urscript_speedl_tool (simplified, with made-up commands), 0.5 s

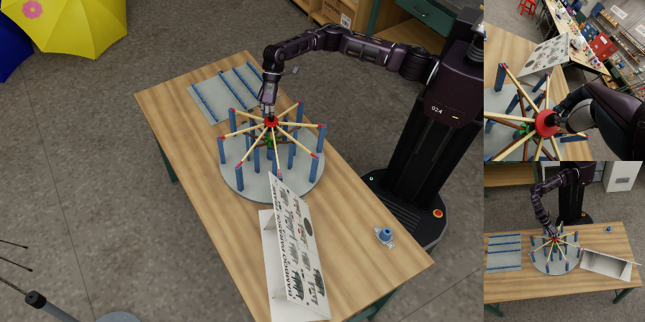R 48 1035 965, 0 100 0, -28 0 -96, 4, tips 13 31 104, 20 47 105, 5 47 105, -8 34 56, -17 33 50. Base. Camera 1310, -5 81 59, 100 6 0

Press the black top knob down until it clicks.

speedl(in_tool([0.000, 0.001, 0.013, 0.00, 0.00, 0.00]), a=5)
rq_move(253)
set_thumb([-0.001, 0.000, 0.001])
set_index([0.001, 0.000, 0.001])
set_middle([0.000, -0.002, 0.000])
set_ring([0.002, 0.002, -0.004])
set_little([-0.001, 0.000, -0.004])
set_base([0.000, 0.000, 0.000])
